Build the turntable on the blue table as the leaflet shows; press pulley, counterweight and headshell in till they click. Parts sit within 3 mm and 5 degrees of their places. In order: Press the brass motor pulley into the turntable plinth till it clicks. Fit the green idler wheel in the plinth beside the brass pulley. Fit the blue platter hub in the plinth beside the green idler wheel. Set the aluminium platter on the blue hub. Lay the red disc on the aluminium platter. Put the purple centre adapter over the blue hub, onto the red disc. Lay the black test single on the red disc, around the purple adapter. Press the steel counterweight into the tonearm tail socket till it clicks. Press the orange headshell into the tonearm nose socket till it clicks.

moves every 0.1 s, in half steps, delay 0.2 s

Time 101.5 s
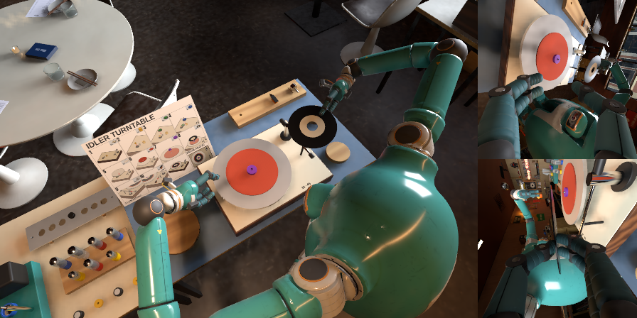C560 R564706420441518421511598514000t500492644i512505645m488506644e652653432 L470693342551564557543424548044t500531645i512470647m488470646e463667239

R404502455506494497500
R407506448507494495500
R411502444507494495500
R413506442507494495500
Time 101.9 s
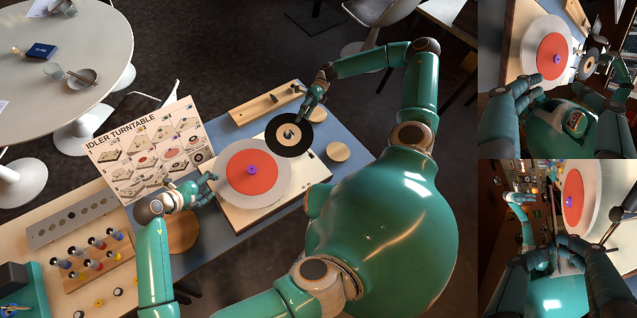C560 R542707412446523419513597519000t500492644i512505645m488506644e638657439 L470694343551564557543424548044t500531645i512470647m488470646e463667239

R415510441508494497500e417504512
R419516443506496497500e416506508
R428526448504496498500
R440538454502496498500
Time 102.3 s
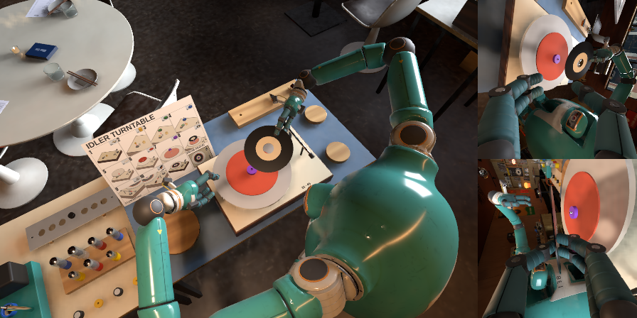C560 R522708399451529418514596525000t500492644i512505645m488506644e621659443 L470693343551564557543424548044t500531645i512470647m488470646e463666239

R453532463500496500500
R467526474
R482514486
hold
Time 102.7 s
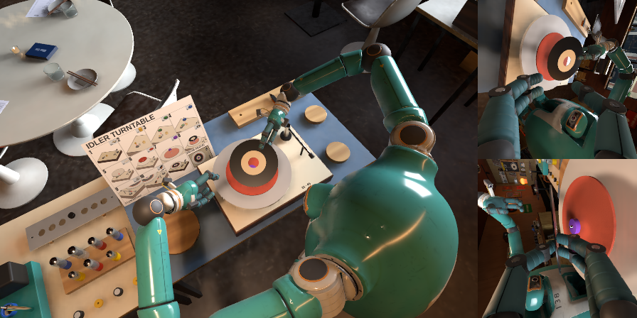C560 R510715390454530416515595526000t500492644i512505645m488506644e605665443 L470693343551564557543424548044t500531645i512470647m488470646e463667239

hold
hold
R502516500
R504530500502500500500
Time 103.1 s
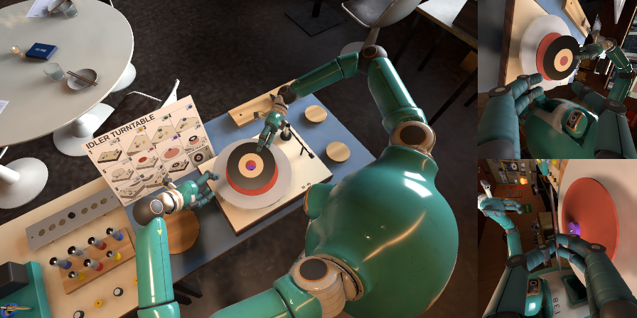C560 R509716389454530416515595526000t500492644i512505645m488506644e602667443 L470693342551564557543423548044t500531645i512470647m488470646e463666239

R502526500506500497500
R500514500509498495500
R500506500513498492500
R500506500515500492500
